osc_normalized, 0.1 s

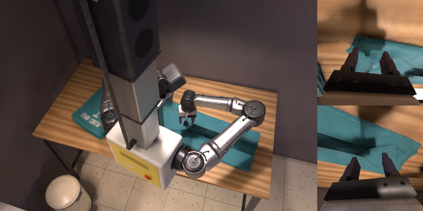R 324 -42 167, -8 1 -100, -56 83 5, 58. L 470 187 60, 0 -3 -100, 9 -100 3, 57. Base. Camera -456 -444 1450, 49 37 -79, 53 -84 -6

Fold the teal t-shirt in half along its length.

[-0.043, 0.115, -0.018, -0.006, -0.015, -0.094, -0.23, 0.003, 0.008, -0.040, 0.000, 0.000, 0.000, -0.21, 0.000, 0.000, 0.000]
